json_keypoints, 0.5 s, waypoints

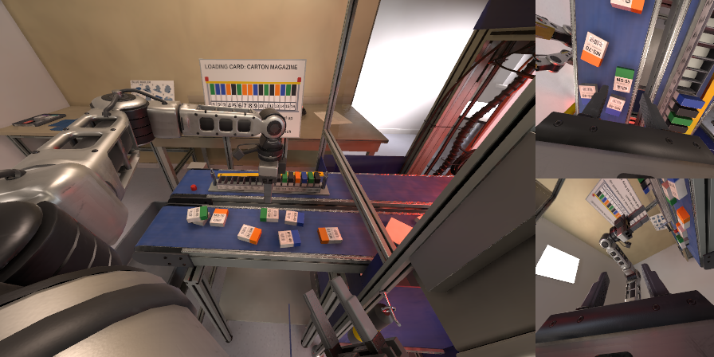R 252 44 1055, 47 84 26, -24 40 -88, 57. L 439 286 1006, -6 -2 -100, 86 51 -6, 56. Base. Head 36 38. Camera 110 51 1372, 64 46 -61, 59 -81 0
{"right": {"points": [196.0, -57.8, 1023.7, 261.7, 28.0, 1088.5, 243.1, 59.0, 1020.5]}, "left": {"points": [445.9, 287.5, 1125.4, 471.4, 304.8, 1003.4, 406.0, 266.3, 1008.0]}, "base": [0.0, 0.0, 0.000], "head": [0.628, 0.662]}

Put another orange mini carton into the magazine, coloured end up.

{"right": {"points": [195.9, -57.9, 1023.7, 261.6, 27.9, 1088.5, 243.0, 58.9, 1020.5]}, "left": {"points": [375.2, 174.7, 1064.2, 388.2, 258.4, 971.2, 315.8, 235.2, 971.2]}, "base": [-0.2, 0.0, 0.000], "head": [0.626, 0.662]}
